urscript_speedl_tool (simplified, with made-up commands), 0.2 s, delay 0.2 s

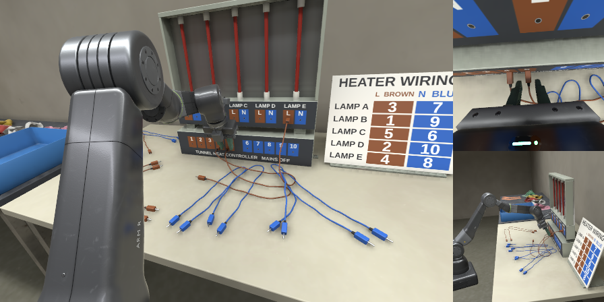R -33 354 741, 14 91 40, 95 0 -33, 27. Base. Camera 430, -4 45 89, 100 9 0

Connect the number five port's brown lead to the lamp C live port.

speedl(in_tool([-0.084, -0.017, -0.134, 0.45, 0.01, -0.96]), a=5)
rq_move(193)
set_base([0.000, 0.000, 0.00])
